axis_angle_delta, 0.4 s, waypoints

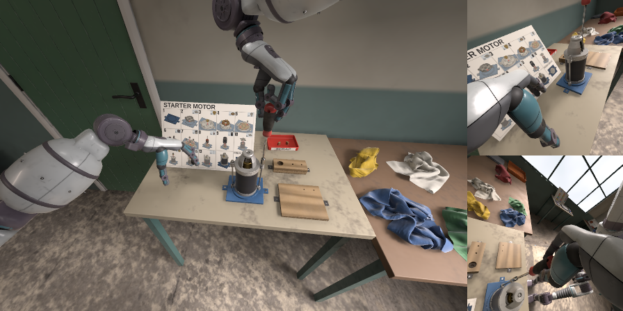R 640 -52 368, -15 3 -99, -53 -85 6, 11, tips 16 37 152, 23 81 155, 9 56 79. L 618 246 125, -18 -25 -95, -81 58 0, 111, tips 21 8 153, 34 -123 155, 9 -124 154. Base. Camera 206 9 609, 73 7 -69, 9 -100 0

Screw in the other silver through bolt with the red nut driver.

right position: 0.2 -0.5 1.5; rotation: 0.01 0.01 1.00 36.4; gripper: 0.0; thumb: 0.9 4.2 -1.8; index: 0.8 -4.1 -1.9; middle: 0.0 0.0 0.0
left position: 0.0 -0.1 0.0; rotation: 0.96 0.04 -0.26 0.1; gripper: 11.1; thumb: 0.0 -0.1 0.0; index: 0.0 0.0 0.0; middle: 0.0 0.0 0.0
base: 0.0 0.0 0.0
